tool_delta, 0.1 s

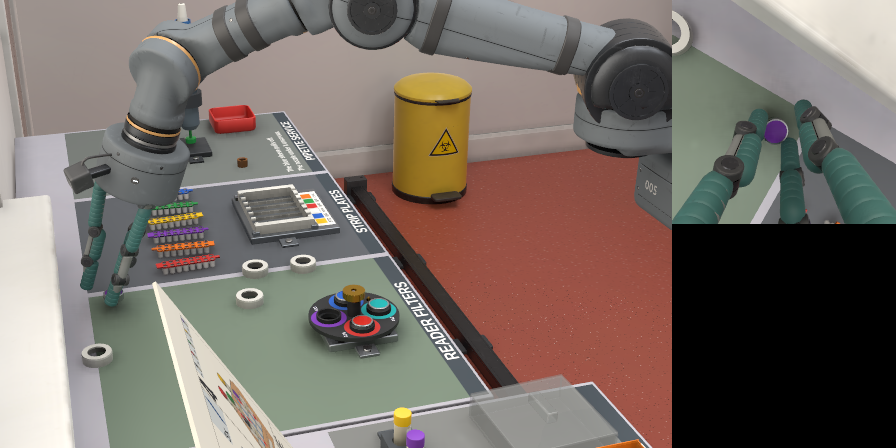R -284 610 1102, -34 94 -1, -94 -34 -1, 30. Camera 643, 0 43 90, 100 0 0

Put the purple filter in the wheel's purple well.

R512460478500500498497
